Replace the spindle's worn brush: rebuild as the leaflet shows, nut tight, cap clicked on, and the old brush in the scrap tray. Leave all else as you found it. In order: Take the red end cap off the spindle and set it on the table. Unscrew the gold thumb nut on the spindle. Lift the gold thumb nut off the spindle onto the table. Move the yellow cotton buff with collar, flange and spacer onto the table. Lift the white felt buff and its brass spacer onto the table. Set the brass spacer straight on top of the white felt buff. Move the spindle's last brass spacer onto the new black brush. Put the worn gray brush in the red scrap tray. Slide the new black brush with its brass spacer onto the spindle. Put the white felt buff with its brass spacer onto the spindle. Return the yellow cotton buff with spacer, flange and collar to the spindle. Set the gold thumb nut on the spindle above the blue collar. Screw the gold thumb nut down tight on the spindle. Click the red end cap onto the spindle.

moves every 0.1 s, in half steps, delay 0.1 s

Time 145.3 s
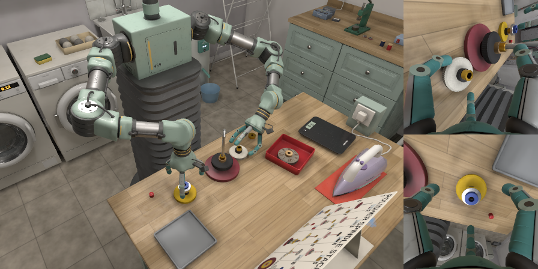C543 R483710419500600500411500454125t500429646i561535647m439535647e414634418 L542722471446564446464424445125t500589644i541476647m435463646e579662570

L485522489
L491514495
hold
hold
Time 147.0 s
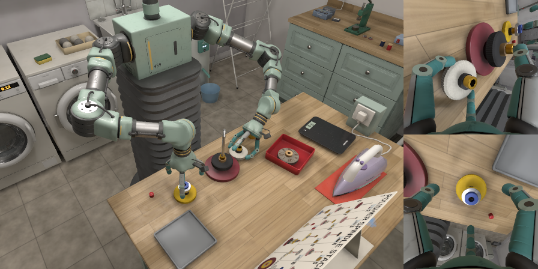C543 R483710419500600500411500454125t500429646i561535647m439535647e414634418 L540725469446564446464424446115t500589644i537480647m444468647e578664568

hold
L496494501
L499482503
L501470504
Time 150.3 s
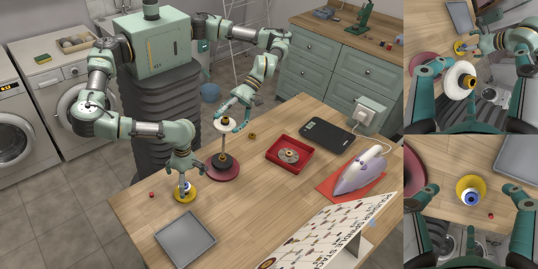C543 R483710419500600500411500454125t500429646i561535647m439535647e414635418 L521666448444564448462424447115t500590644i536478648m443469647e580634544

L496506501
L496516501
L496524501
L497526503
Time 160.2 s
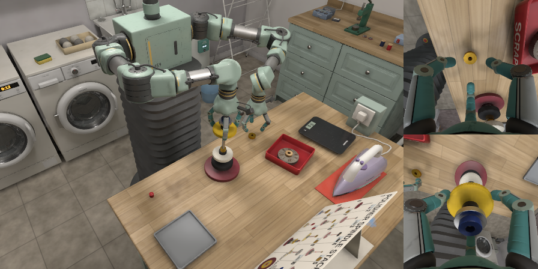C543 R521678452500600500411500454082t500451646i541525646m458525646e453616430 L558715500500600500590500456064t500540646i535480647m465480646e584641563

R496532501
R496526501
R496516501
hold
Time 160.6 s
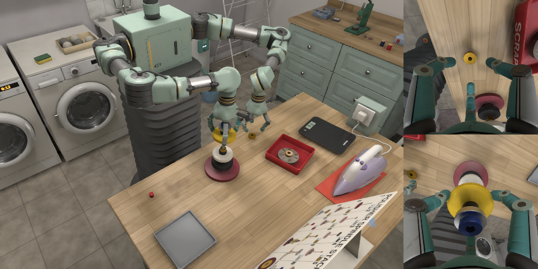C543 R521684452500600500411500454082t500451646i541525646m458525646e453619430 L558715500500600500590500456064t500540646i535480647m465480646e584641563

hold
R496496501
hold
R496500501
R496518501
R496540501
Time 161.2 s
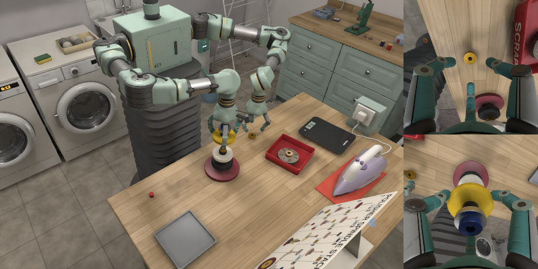C543 R521685452500600500411500454082t500451646i541525646m458525646e453620430 L558715500500600500590500456064t500540646i535480647m465480646e584641563

R496556501
R496560501
R496552501
R496540501
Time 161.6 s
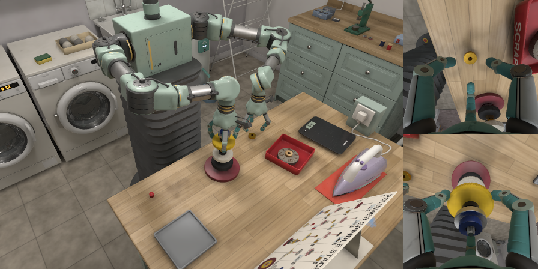C543 R520694452500600500411500454082t500451646i541525646m458525646e454626430 L558715500500600500590500456064t500540646i535480647m465480646e584641563

hold
R496508501
hold
hold
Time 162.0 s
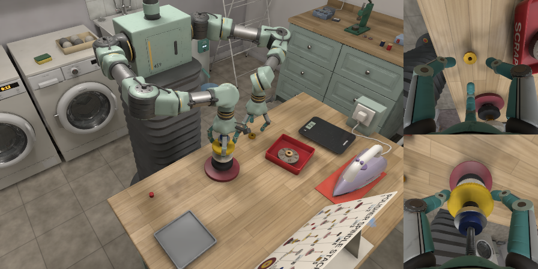C543 R520698452500600500411500453082t500451646i541525646m458525646e454628430 L558715500500600500590500456064t500540646i535480647m465480646e584641563

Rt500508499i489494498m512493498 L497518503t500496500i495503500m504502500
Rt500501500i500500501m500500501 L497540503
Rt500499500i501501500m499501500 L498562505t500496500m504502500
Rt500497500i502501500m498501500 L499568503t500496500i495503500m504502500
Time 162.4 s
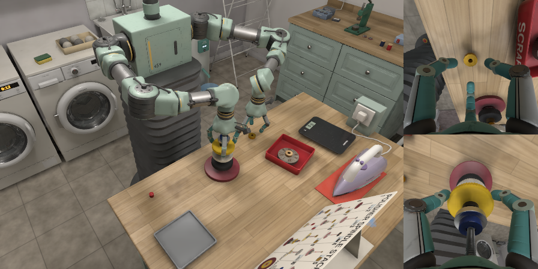C543 R520698452500600500411500453085t500450646i543526647m456526647e454628430 L558721500500600500590500456056t500536646i530483647m469482646e584644563

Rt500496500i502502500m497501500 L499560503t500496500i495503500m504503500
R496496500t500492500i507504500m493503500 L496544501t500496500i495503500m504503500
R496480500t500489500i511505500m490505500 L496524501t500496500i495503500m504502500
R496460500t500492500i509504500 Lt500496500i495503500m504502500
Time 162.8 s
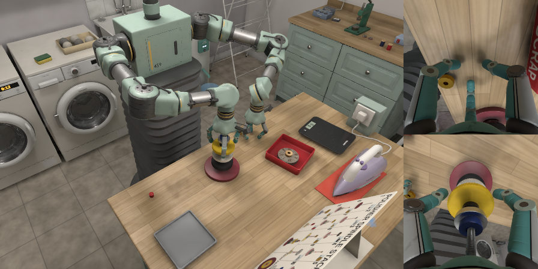C543 R520698452500600500411500453100t500441646i550530647m450529647e454628430 L558730500500600500590500455045t500531646i525486647m473485646e583649563

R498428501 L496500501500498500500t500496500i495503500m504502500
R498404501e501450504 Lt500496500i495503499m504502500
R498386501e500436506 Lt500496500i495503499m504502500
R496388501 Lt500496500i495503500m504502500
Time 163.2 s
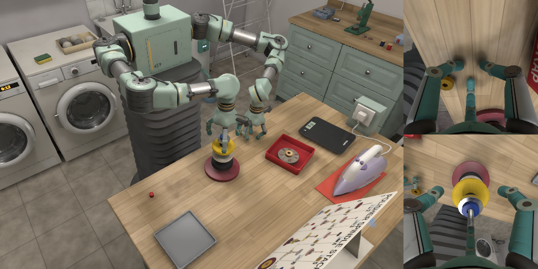C543 R521684452500600500411500453109t500437646i554532647m446531647e453620430 L558730500500600500590500456033t500526646i519489646m478487646e583649563

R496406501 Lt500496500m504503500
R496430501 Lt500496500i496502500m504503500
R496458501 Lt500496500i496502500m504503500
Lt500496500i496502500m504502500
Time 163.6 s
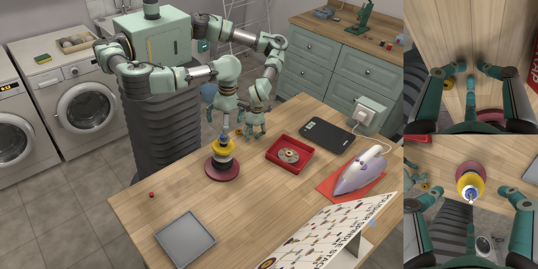C543 R520671452500600500411500454110t500437646i554532647m446531647e453611431 L558730500500600500590500456023t500521646i514492646m482490646e583649563

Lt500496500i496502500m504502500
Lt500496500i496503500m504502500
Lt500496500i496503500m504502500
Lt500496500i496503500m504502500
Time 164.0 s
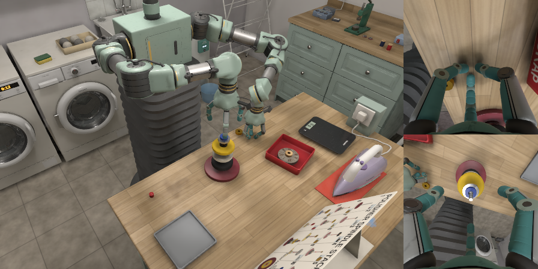C543 R520670452500600500411500454110t500437646i554532647m446531647e453610431 L558730500500600500590500456013t500516646i510495647m487492647e583649563

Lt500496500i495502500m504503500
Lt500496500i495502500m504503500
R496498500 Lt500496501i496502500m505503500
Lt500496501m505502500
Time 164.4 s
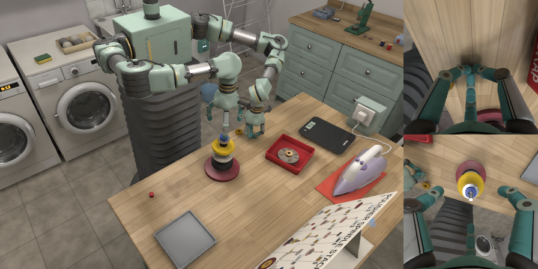C543 R520670452500600500411500453110t500437646i554532647m446531647e453610431 L558730500500600500590500456003t500512647i505497647m491495647e583649563

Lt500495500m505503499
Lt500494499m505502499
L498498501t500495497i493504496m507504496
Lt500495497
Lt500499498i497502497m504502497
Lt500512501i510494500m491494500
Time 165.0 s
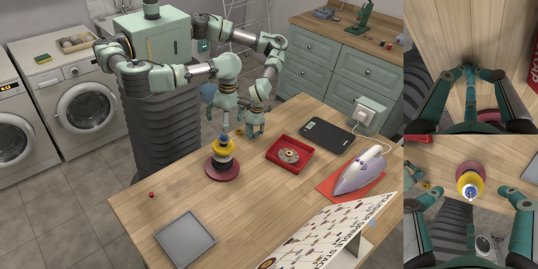C543 R520671452500600500411500453110t500437646i554532647m446531647e453610431 L558730500500600500590500456000t500509647i505497648m493497647e583649563

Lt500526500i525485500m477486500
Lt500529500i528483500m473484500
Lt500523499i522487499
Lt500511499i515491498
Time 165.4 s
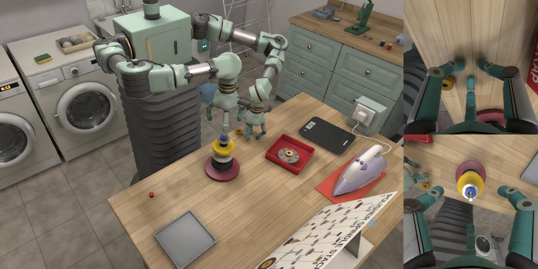C543 R520671452500600500411500453110t500437646i554532647m446531647e453610431 L558730500500600500590500456051t500535647i528484647m472484647e583649563

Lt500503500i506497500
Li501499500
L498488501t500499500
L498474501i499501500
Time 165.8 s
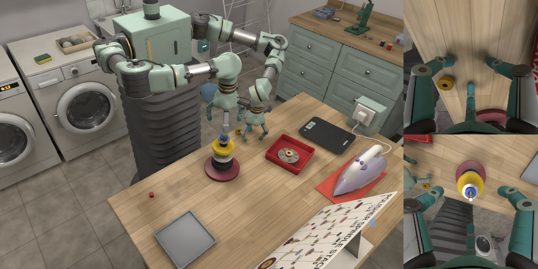C543 R520671452500600500411500453110t500437646i554532647m446531647e453610431 L558730500500600500590500456066t500541647i536479646m465480647e583649563

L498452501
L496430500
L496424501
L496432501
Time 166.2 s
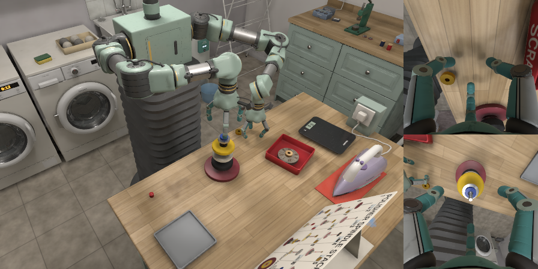C543 R520671452500600500411500453110t500437646i554532647m446531647e453610431 L558722500500600500590500456066t500541646i536480646m465480647e584644564

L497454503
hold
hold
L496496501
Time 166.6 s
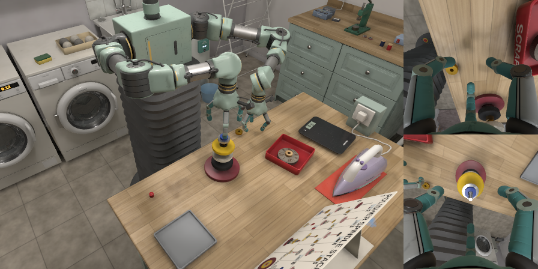C543 R520671452500600500411500454110t500437646i554532647m446531647e453610431 L558715501500600500590500456066t500541646i536480646m465480647e584641564

hold
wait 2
L481498507
L465498516
L440498528
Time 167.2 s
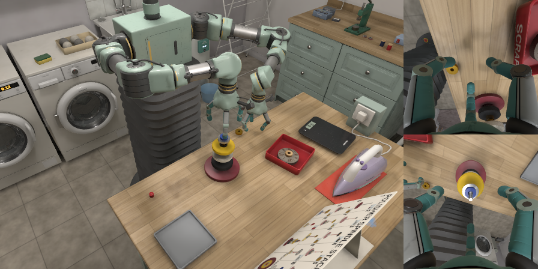C543 R520671452500600500411500453110t500437646i554532647m446531647e453610431 L557715501500600500590500456066t500541646i536480646m465480647e584641564

L425496534
L427496533
L441496525e497504486
L465498516
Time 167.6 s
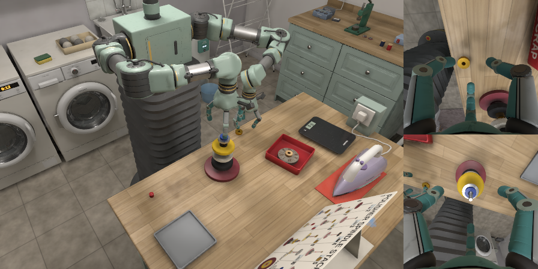C543 R520671452500600500411500453110t500437646i554532647m446531647e453610431 L546715506500600500590500456066t500541646i536480646m465480647e584643564

hold
L494498502
hold
R496498501
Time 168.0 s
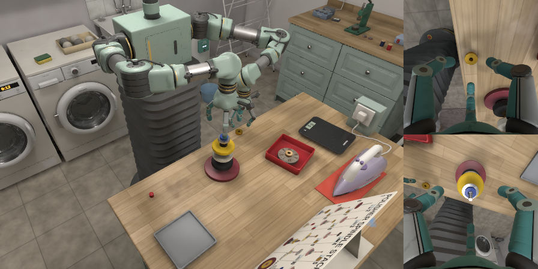C543 R520671452500600500411500454110t500437646i554532647m446531647e453610431 L543715507500600500590500456066t500541646i536480646m465480647e584643563

L496500501t500496500i496502500m504502500
L496516500t500495500m505503500
L497538499t500495500i496502500
L497560499t500495500i496502500m505503500
L499568498t500495500i496502500m505503500
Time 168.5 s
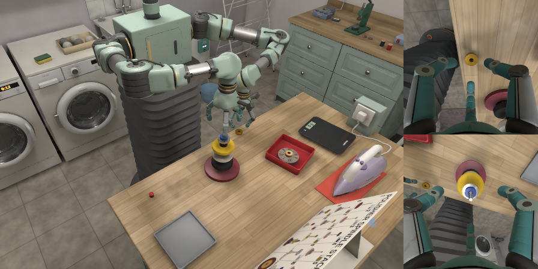C543 R520671452500600500411500453110t500437646i554532647m446531647e453610431 L543719507500600500590500456056t500536646i532482647m470483647e583646563

L498562501t500495500i496502500m505503500
L497546499499502498500t500495500i496502500m505503500
L496524501t500495500i496502500m505503500
Lt500495500i496502500m505503500
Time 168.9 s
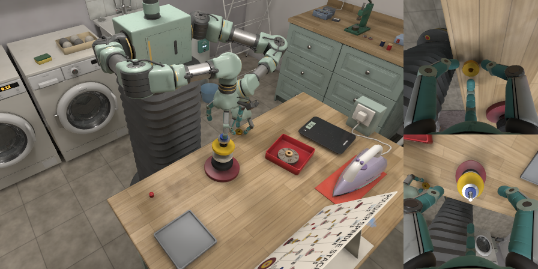C543 R520671452500600500411500454110t500437646i554532647m446531647e453610431 L544729507500600500590500456044t500529646i527484646m475486647e582651562

L496500501t500495500i496503500m505503500
Lt500495500i496503500m505503500
Lt500501500i496503500m505503500
Lt500501500i496502500m501500499
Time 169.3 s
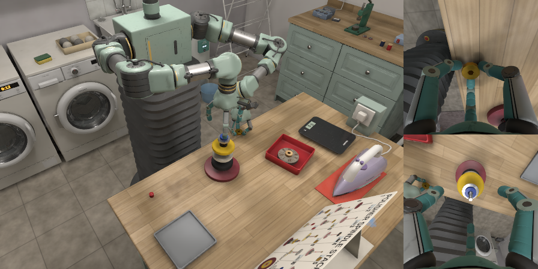C543 R520671452500600500411500453110t500437646i554532647m446531647e453610431 L543730507500600500590500456033t500524647i523487647m480489647e582652562

Lt500499500i499500500m502501499
Lt500487495i486508493m516509492
Lt500477489i474515484m528516482
Lm527515483
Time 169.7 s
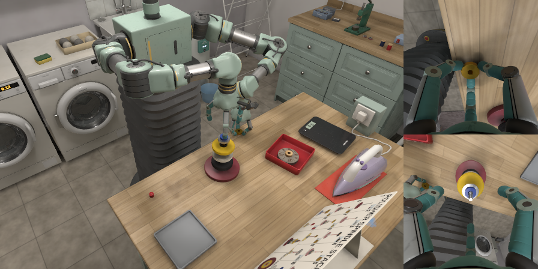C543 R520671452500600500411500454110t500437646i554532647m446531647e453610431 L543730507500600500590500456029t500523646i521488646m482490646e582652562

Li474514485
Lt500481491
hold
Lm525513484
hold
R493496498t500508501i497498500m504498500 L498492501
R477494492t500516501i490494500m510494500 L498474501
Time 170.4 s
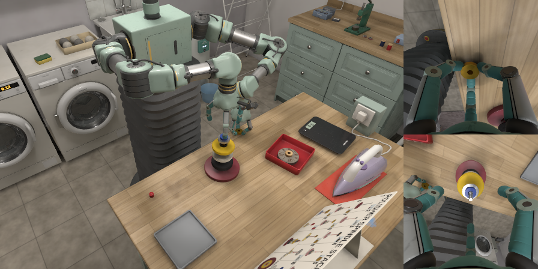C543 R520671452500600500411500453109t500438646i554532647m446531647e453610431 L543730507500600500590500456027t500522645i521488646m483491646e582652562

R456492481t500513500m510494500 L497450499500498500500
R423492464t500506500i490494500m510494500 L492416486500488500500
R397500451i490494500m510494500 L484390470500476500500
R381516444t500501500i490494500m510494500 L476376451500462500500t500478489i471516482m529515481
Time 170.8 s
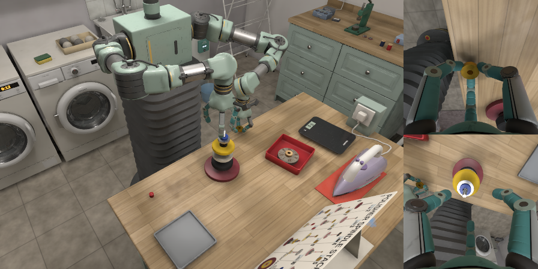C543 R513670448500600500411500454083t500451647i543525647m457525647e442609426 L543722506500600500591500459027t500522645i521488646m483491646e583646561

R378536443t500505500i490494500m510494500 L471374438502452499500t500476487i468518478m532516477e495442429
R384556447t500511500i490494500m511494500 L467380427502440499500t500473485i465519475m534518474
R391572448t500512500i489494500m511494500 L466384419502432499500
R397582453t500513500i491494500m506497500 L461392412500424500500m534518474
